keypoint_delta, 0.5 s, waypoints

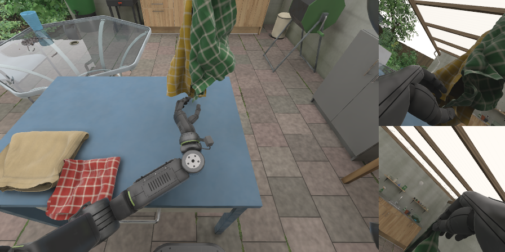R 30 -84 508, 15 58 80, 10 -81 58, 0, tips 15 39 105, 15 47 106, 3 36 105, -11 39 102, -23 40 92. L 12 384 422, 43 -6 90, 83 42 -37, 28, tips 13 -19 105, 18 -60 105, 3 -60 106, -10 -60 102, -23 -62 91. Base. Head 0 50. Camera 1344, 0 77 64, 100 0 0

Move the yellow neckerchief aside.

R500500500499504497500496503t499518492i502483493m500498499l500500500 L504499519504502497497499501t500500500i500499500m500500500l500500500 B500500500 E500499
